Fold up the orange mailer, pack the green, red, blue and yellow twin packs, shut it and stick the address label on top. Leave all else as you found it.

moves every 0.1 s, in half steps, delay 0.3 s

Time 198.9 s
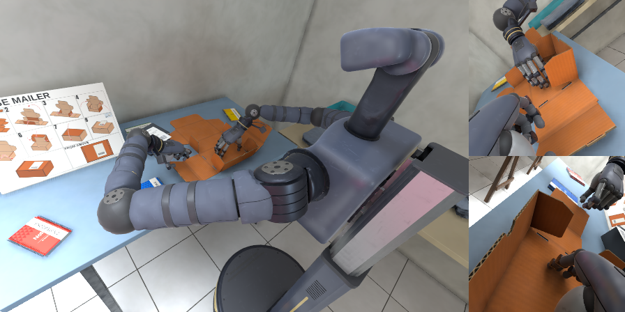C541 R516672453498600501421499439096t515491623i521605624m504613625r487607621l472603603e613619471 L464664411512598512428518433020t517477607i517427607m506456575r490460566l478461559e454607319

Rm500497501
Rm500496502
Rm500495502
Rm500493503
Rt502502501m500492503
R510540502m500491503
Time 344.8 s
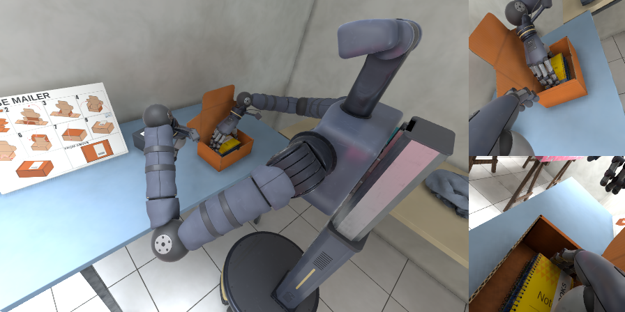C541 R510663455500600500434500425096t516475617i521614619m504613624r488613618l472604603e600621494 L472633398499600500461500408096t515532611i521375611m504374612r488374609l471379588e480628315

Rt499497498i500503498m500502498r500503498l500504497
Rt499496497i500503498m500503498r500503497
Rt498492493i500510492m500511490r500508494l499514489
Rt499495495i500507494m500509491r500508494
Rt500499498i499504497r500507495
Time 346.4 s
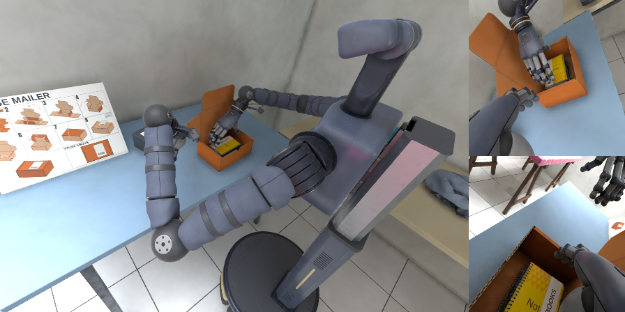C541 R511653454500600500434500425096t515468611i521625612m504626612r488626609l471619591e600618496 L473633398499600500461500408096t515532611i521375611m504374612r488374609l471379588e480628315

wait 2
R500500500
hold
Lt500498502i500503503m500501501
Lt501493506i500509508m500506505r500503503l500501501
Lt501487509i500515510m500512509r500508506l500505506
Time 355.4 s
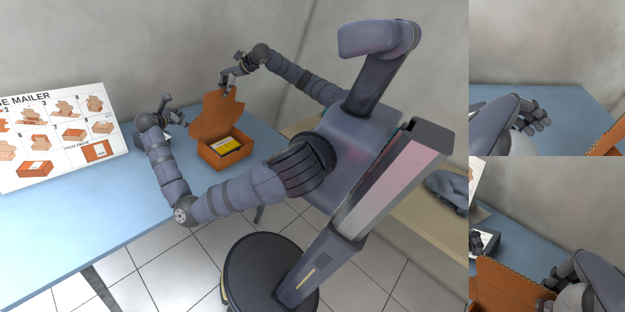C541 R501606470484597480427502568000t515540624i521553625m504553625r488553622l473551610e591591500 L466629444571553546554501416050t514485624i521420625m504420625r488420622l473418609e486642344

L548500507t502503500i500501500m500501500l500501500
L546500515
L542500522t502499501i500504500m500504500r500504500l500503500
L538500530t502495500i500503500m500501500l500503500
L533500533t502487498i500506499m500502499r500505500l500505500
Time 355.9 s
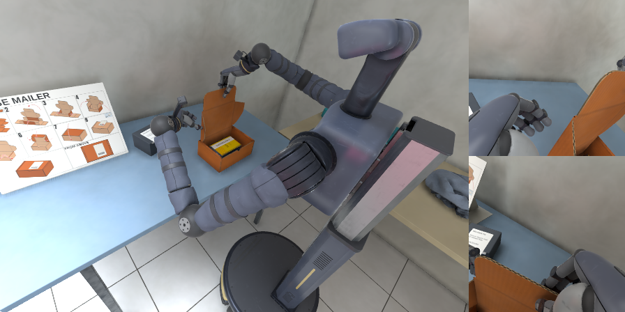C541 R501606469484597480427502568000t515540624i521553625m504553625r488553622l472552610e591591500 L478629443571554546554501416049t514484624i521420625m504420625r488420622l473418609e490646340

L526500529t502480496i500509498m500504499
L517500523t502488498i500505499r500504500l500504500
L508498516t501497500i500502500r500505500l500504500
Rr500498499l502498499 L505498514t501499500i500503500m500503500r500505500l500505500
L503500513t501496500i500503500
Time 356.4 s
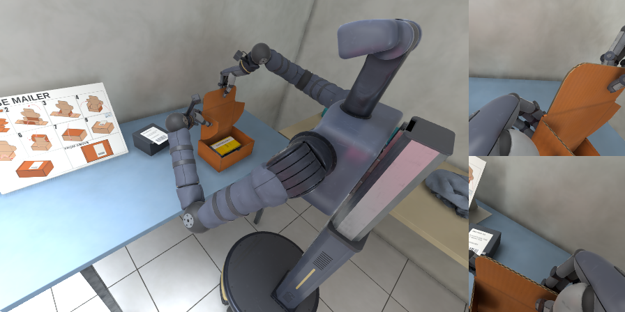C541 R501606470484597480427502568000t515540624i521553625m504553625r488553622l472552610e591591500 L488630450571553546554500416034t514475623i521428624m504424624r488425622l473423609e493648344

L502502511t502494499i500504500m500503500r500502500l500503500
L502500509t502492499i500504500m500503500r500502500l500502500
L501500506i500504500m500503500r500503500l500503500
L501500506t501492498i500503499m500503500l500502500
L499500506t501491498i500505499m500504500r500503500l500503500
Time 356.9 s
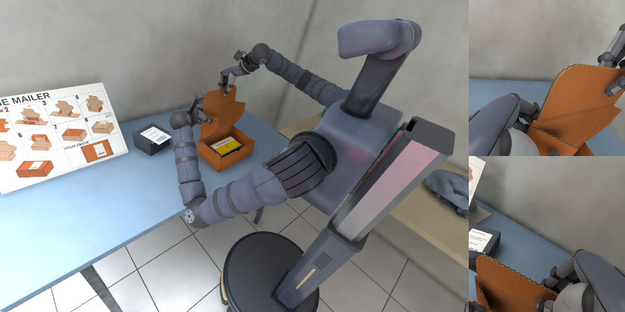C541 R501606470484597480427502569000t515540624i521553625m504553625r488553622l473551609e591591500 L489629454571553546554501416024t515469622i521432624m504429624r488431622l472429609e493647348

L499500506t501492498m500504500r500503500l500503500
Rt502517493i499491497m500497499l501499499 L501498506t501501501i500500501m500501500
Rt500506498i500497499m500499500r500499500l500499500 L499498504t501500501i500500501m500501500r500503500l500503500
Rt500499500i500501500m500501500r500501500l500501500 L497500503t501497500i500502500m500501500
Rt500498500i500502500m500502500r500502500l500502500 Lt501497499i500502499
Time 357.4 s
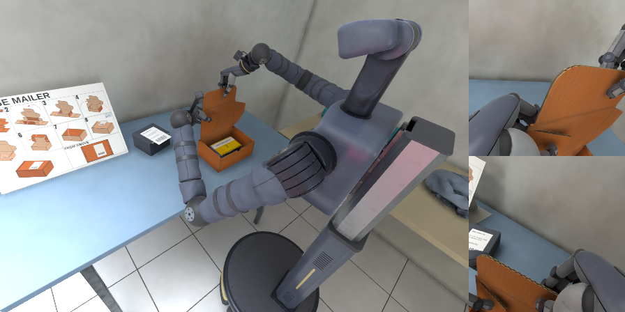C541 R501606470484597480427502569000t515540624i521553625m504553625r488553622l473551609e591591500 L489630456571553546554500416010t515461621i521438624m504435624r488435622l472433609e493647349

R500498500t500501500i500500499m500500499r500501500l501500500 Lt501494498i500502499m500501500
R501486502t500499500i500500499m500501500r500501500l501501500 Lt501492497i500502499m500502499
R505474505t500494500i500506500m500506500r500507500l501507500 Lt501491496i500503499
R505480503t500485500i500516500m500516500r500511499l499518500 Lt501494498i500502500m500501500
Rt500484500i500519499r500516500l499516500 Lt500500501i500501500r500502500l500502500
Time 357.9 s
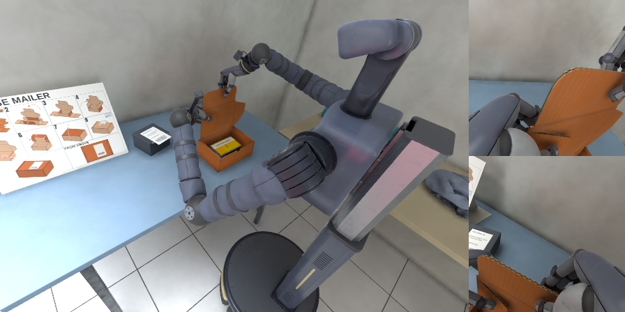C541 R501606470484597480427502569002t515538624i521555625m504555625r487554622l473553609e591591500 L489629456571553546554501416010t516463622i521440624m504436624r488438622l472436609e493647350

Rt500489500i500511500m500510501r500512500l500509500 Li500502500
Rl500507499 Lt500499500i500503499m500501500r500502500l500502500
Ri500499501m500502500 Lt500497499r500502500
R503484505r500501500l500504500 Lt500496499i500503500l500501500
R506458510
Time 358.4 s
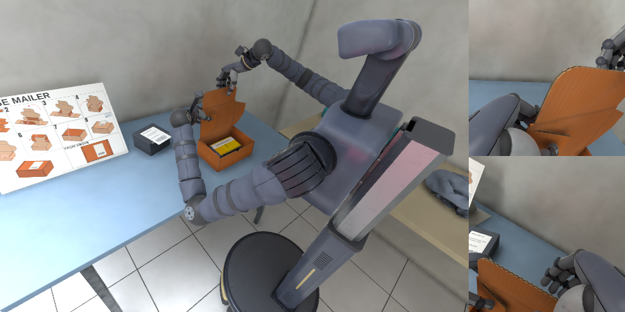C541 R501603470484597480427502569034t515523625i521573625m504571625r487570622l473570610e591589501 L489629456571553546554501416009t516462623i521439624m504437624r488440622l472438609e493647350

R513436515495498503500t500493500i500507500m500507500r500508500l500508500
R521424524488494507500m500507500 Lt500496499i500503499m500501500r500501500l500501500
R533440543481490512500m500506500 Li500504499
R547474563474488516500e584524520 Ll500501500
R552510574471488518500 Lt500496499m500501501e505502505
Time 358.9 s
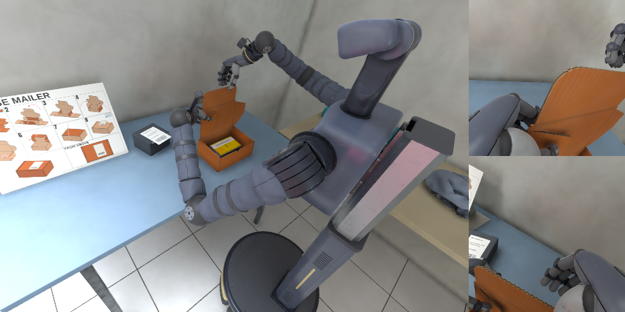C541 R503595472483596478427502568039t515520625i521574626m504574625r487575622l472577609e592586501 L488629456571553546554501416008t516462623i521440625m504438624r488442622l472439609e493647350

R550532576474490516500e594550510 Lt500495499l500501500
R544548572478492515500 Li500504499m500501500r500501500
R542552567480494514500 Lt500493497i500505498m500502499
R540560563483494512500 Lt500495499i500504499m500501500
R537562560483494512500 Li500505499r500501500l500501500
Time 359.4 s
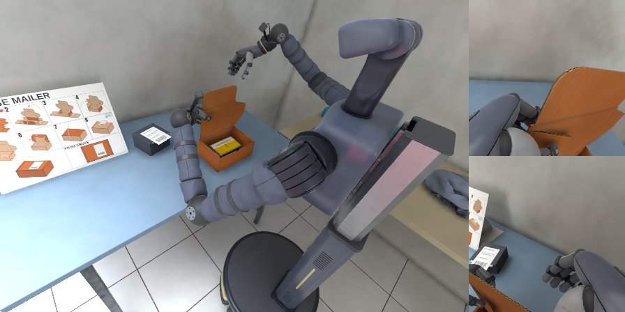C541 R514590487474586456420506559050t515514625i521580626m504580625r487580622l472582609e612593505 L489630456571553546554501416007t516462623i521440625m504440625r488443622l472441609e493648350

R534568557482494514500 Lt500494498i499506499m500501500
R530574554482494514500 Lt500494498i499505499
R520580546479496518500 L500500500t500495499
R506584534476496523500 L499500498
R490578518481496520500 L497500497t500497499i500502499
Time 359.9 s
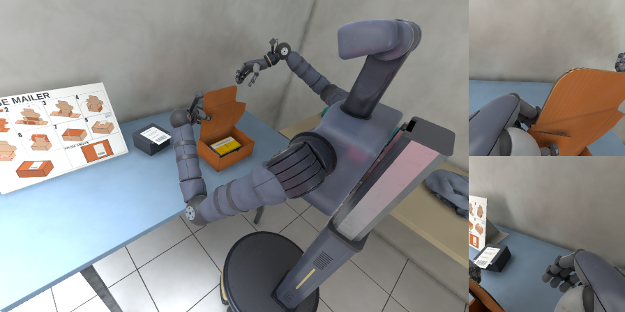C541 R524606504467573440416506553050t515514625i521580626m504580625r487580622l472582609e631605502 L489629456571553546554501416006t516462623i521440625m504441625r488444622l472442609e493647350

R474562498489496514500 L497502495t500500499i501500500
R471542485494498509500 L495500495t500501499i500499500m500499500r500499500l500499500
R476528482 L494500492t500502500i500498500m500497500r500497500l500497500
R484516488 Lt499500500i499499500m500498500r500498500l500498500
L497500495t500501500i500499500m500498500r500498500l500498500
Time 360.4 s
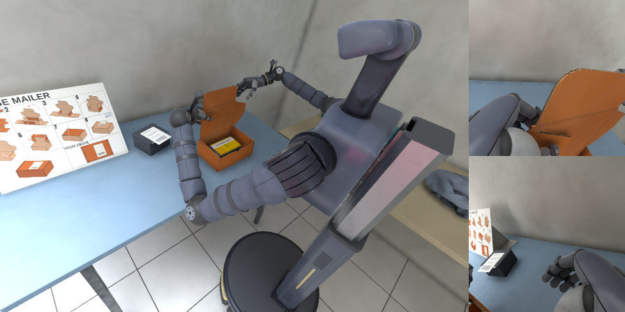C541 R524625511459555427413500549050t515514625i521580626m504580625r487580622l472582609e633618497 L488629456571553546554501416007t516462624i521440625m504441625r488444622l472442609e493647350

L490500489t499508500i500493500m500492500r500491500l499488500
L480500479t499514500i500488499m500489500l499486500
L471498468t499511500i500493500m500493501r500491500l501491500
L464496463t500514500i500493500m500492501r500489500l501491500
L462496460t500507500
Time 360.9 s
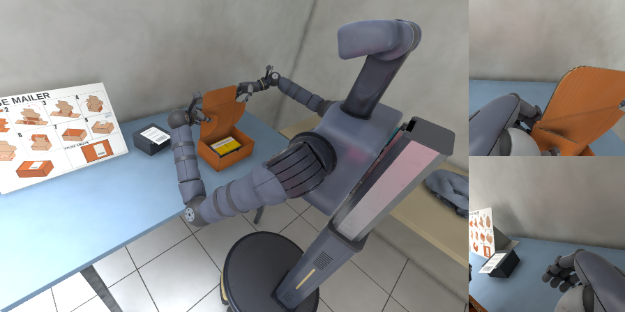C541 R520629508458553426413499549050t515514625i521580626m504580625r487580622l472582609e631621496 L487629454571553546554501416018t516468624i521435626m504436625r488439622l472436609e493647349

L460494462t500506500i500494500m500493500r500491500l500492500
L456478461498500501500t500495500i500503500m500503500r500502500l500503500
L452452460493500504500t500494500
L457428465486498509500
L469412482478496513500
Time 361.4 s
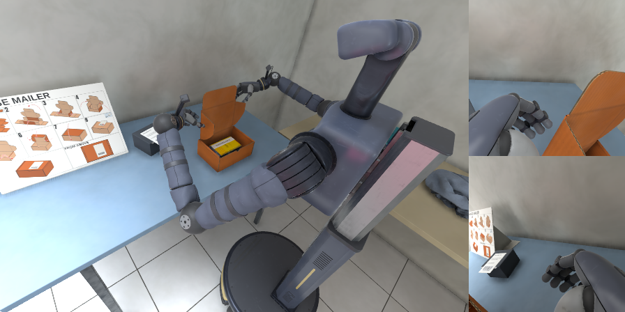C541 R520629508458553426413499549050t515514625i521580626m504580625r487580622l472582609e631621496 L477629444571553546554501416047t515485624i521423625m504423626r488423622l472420609e490645342

L488406505475496519500
L507406524475494521500
L524412539478492522500
L537420550481492520500
L553430556482494523500
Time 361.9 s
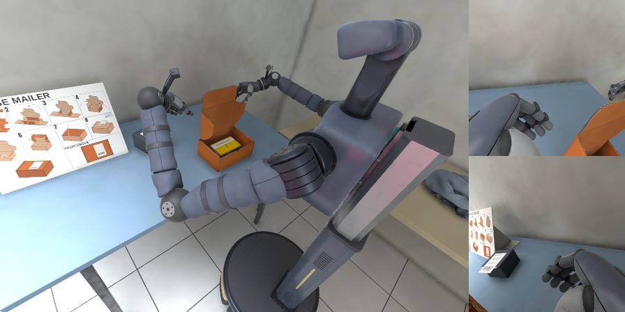C541 R520629508458553426413499549050t515514625i521580626m504580625r487580622l472582609e631621496 L468610438564566539557494418037t515479624i521428625m504428626r488427622l472425609e476630344

L564444558484494525500
L572462558485492529500
L581478558484490533500
L571500548484488533500e514438561
L548522530483488527500e505448530
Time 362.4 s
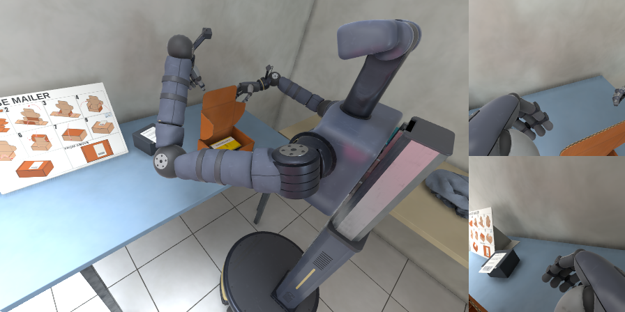C541 R520629508458553426413499549050t515514625i521580626m504580625r487580622l472582609e631621496 L478590451546584528564491423036t515479624i521428625m504428626r488427622l472425609e470608364

L523534514488490518500e498462508
L509532506e497486497
L503522503
L502512500
hold
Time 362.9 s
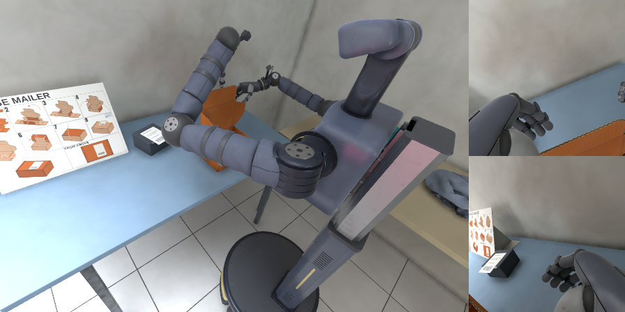C541 R520629508458553426413499549050t515514625i521580626m504580625r487580622l472582609e631621496 L493592461519597518573498431036t515479624i521428625m504428626r488427622l472425609e472593377

hold
hold
L504512501500502500500i500501500m500501500r500502500l501502500
L507526504500504500500t501493499i500505499m500503499r500505500l501504500
L509534506500506500500t500497500i500504500m500504500
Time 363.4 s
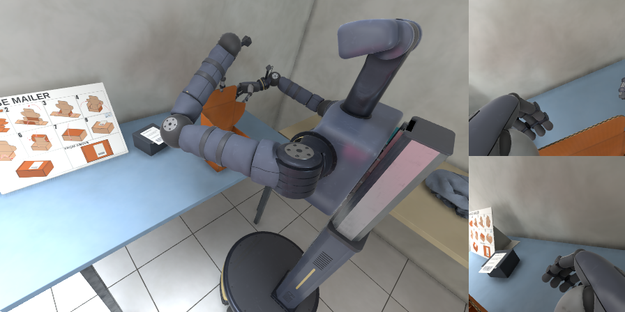C541 R520629508458553426413499549050t515514625i521580626m504580625r487580622l472582609e631621496 L493595462519597518573498432036t515479624i521428625m504428626r488427622l472425609e472594376

L509532504502506500500t500497500i500505500m500505500r500505500l500504500
L509532504502504500500t499498500l500503500
L509530504500504500500t500497501i500505500m500505500r500506500l500505500
L505518503i500505500m500505500r500506500l500505500
Lt500496500i500505500m500505500r500506500l500505500
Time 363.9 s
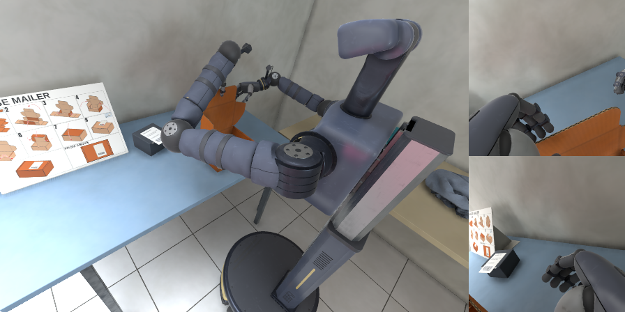C541 R520629508458553426413499549050t515514625i521580626m504580625r487580622l472582609e631621496 L495602463519597517570499429028t515475624i521432625m504432625r488432622l473429609e472598375

Lt500494500i500505500m500505500r500506500l500505500
Li500505500m500505500r500506500l500506500
Lt500495500i500505500m500505500r500506499l500506500
Lt500495500i500505500m500505500r500506499l500506500
Lt500495500i500505500m500505500l500506500
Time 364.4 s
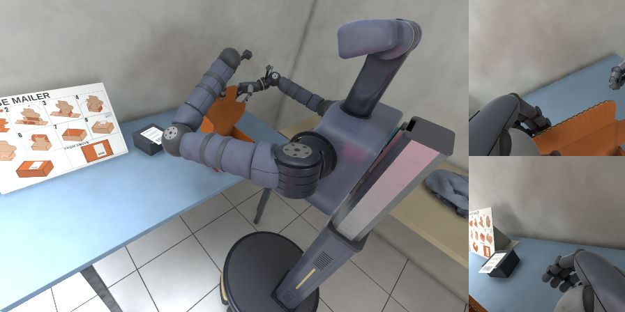C541 R520629508458553426413499549050t515514625i521580626m504580625r487580622l472582609e631621496 L496606463520597517569499428016t515470624i521440625m504439626r488441622l473437609e472601375

Lt500495500i500506500m500505500r500503500
Lt500497500i500503500m500502500r499500500l500503500
Lt501490497i500504498m500502499r500502499l500504500
Lt502482493i500508496m500504497r501503499
Lt503476489i499509495m500505496r501503499
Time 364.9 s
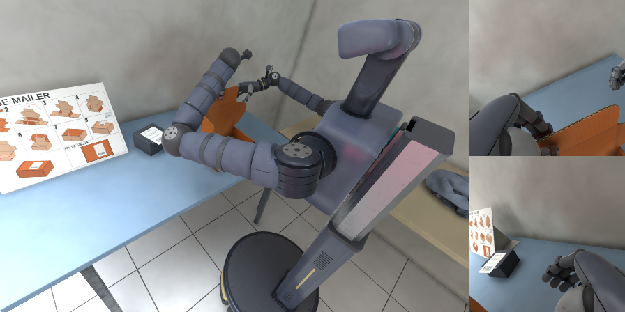C541 R520629508458553426413499549050t515514625i521580626m504580625r487580622l472582609e631621496 L496606463520597517569499428002t515464625i521447626m504447626r488447622l472446610e472601375

Li499508495
Lt502475490i499512495m500507498l501503499
L500498498502500500500t502476491
R500500498 L502498499503500503500i499513495
R502500490502502500500 L506500493510498509500
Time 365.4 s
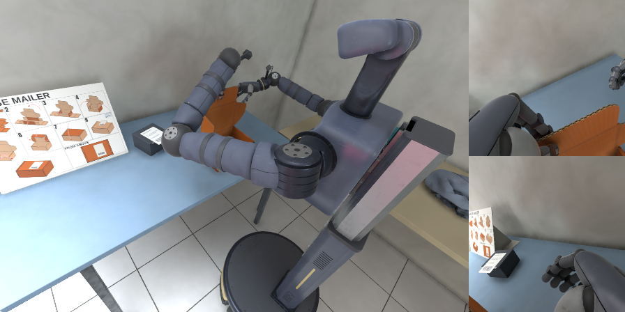C541 R520629508458553426413499549050t515514625i521580626m504580625r487580622l472582609e631621496 L496606463520597517569499427000t515461624i520449625m504448625r488448622l472449610e472601375

R505498479501504502500 L511502486519498517500
R508496465503508505500 L519506480528500527500
R508498457505508503500 L524508475537500535500
R511500455503504503500e538490495 L525512473540498538500e494532457
R513502456 L523518475540498538500e498536458
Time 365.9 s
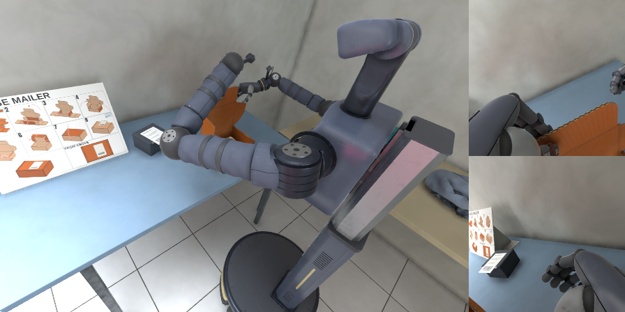C541 R520629506457553427414498550050t515514625i521580626m504580625r487580622l472582609e633621496 L497606462513596524568509428000t515461625i521449626m504449626r488449622l472450610e472603372

R512502458 L520522478540498538500e502546457
R510502457 L517528479541500536500t502477490i499514494m501507496l503504498e508552457
R504502456t501498500 L514532483541498536500e512556458
R499504454t502496500 L509536488540498538500e518558459
R490504455t503496500 L506540491540498538500e520556458
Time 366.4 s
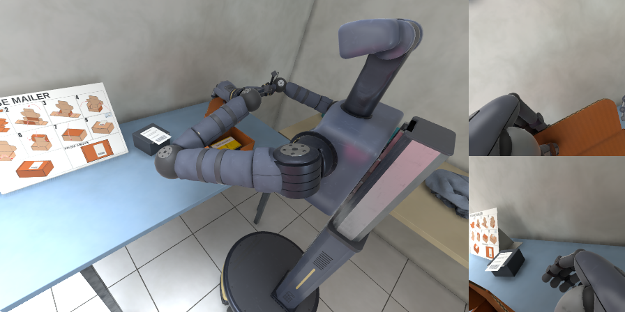C541 R524629495453554430416495554049t514516624i521580626m504580625r487580622l472582609e643619494 L502607457481580558556557440000t516461625i521448626m504449626r488449622l472449610e470612361

R484504457t502499500r500498500l500498500 L504544493541498536500e521552462
R474502463t502504500i500497500m500499500 L501546494543498537500e522546468
R467500467t501510499i500495499m500498499r500496500l500496500 L500546498541498536500e520538478
R466500471t502516498i500492499m500496500 L498540500536500531500t501479491l501504499e516528492
R467500474t502516497i500492499m500495499r500495500l500495500 L498532500529500525500
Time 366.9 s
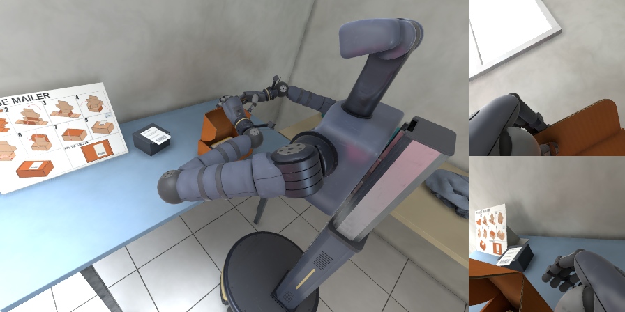C541 R523630483453554430416495553049t514516624i521580626m504580625r487580622l472582609e645618494 L506611453459541581529591469000t516460624i520447626m504448626r488448622l472448610e474625350

R474500481t502516497i500491499m500495500r500496500 L498524500521500517500
R482500490t501510498i500493499 L498518501514500511500
R485500494t501511497i500490498m500495499r500495500l500495500 L496512501509500506500
R487500495t501510497i500489498m500494499r500495500l500495500
R489500495t501511497i500490498r500495500l500495500
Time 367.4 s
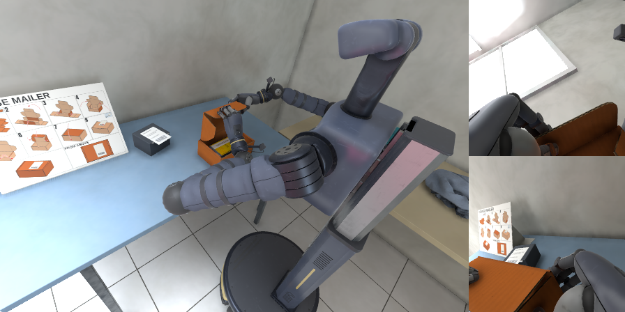C541 R516629475453554430415495553029t515530623i521572625m504574624r487574622l472575609e638622494 L506617453452503588501600497000t515461624i520448626m504448626r488448622l472449610e478631348

R491500496t501511497i500491499m500496500r500496500l500497500
R490500498500500500500t500510497i500492499m500496500r500497500l500497500 L497506503
R492500498t500509498i500492499m500496500r500497500l500497500
R492500498i500492498m500496500r500497500l500496500
R492500498t501508498i500492498m500497500r500496500l501496500
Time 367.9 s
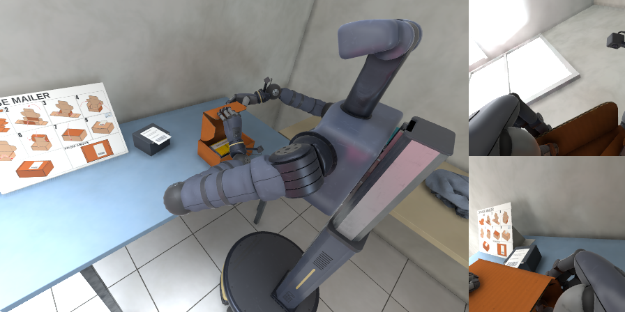C541 R513629475453554430416495554012t516538621i521564623m504567624r487567622l472569609e635623494 L506618452452498588498600501000t515461624i520448626m504448626r488448622l472449610e478632348

R493500496t501509497i500492498m500497500r500496500l501496500
R493500496t502510497i500491498m500497500r500497500 L497504503497500495500t502483494i500510496m500506497r500502499
R492500498r500498500l500498500 L497494503485500484500t501494498i500504499m500502499r500501500l501501500
R494500499t502511496i500490497m500497499r500498500l500498500 L497482505474500471500t500501500i500499500m500499500r500499500l500499500
Rt502512496i500489497r500498500l500498500 L496476507465502465500t500502500i499498500m500498500r500498500l500497500e487480503
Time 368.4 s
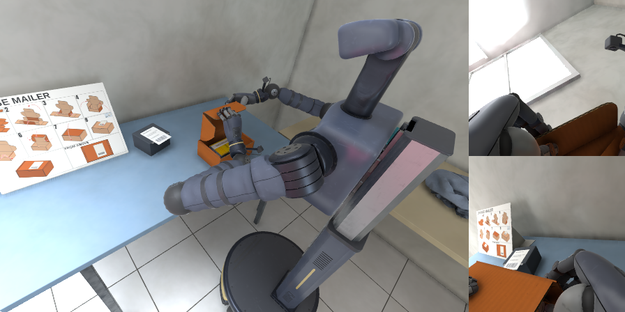C541 R511629475452554430416495554005t515541621i521561624m504562624r487562622l473563609e633623494 L506618452452498588498600501000t515461624i520448626m504448626r488448622l472449610e478632348

Rm500497499r500498500l500498500 L494474507460502462500t500503500i500495501m500497500r500496500l500497500e485472513
Rt501513495 L492474508460500462500t500504500i500495500m500496500r500495500l500497500e485470521
Ri499488496m501496499r500498500l500498500 L494476509465500467500t500511500i500486499m500487500r500489500l500483500e487470528
L497486505478500480500t501515500i500483500m501481499r500484500l500480499
Rt501514495r500496499 Lt501511500i501487499m501486499l501488499
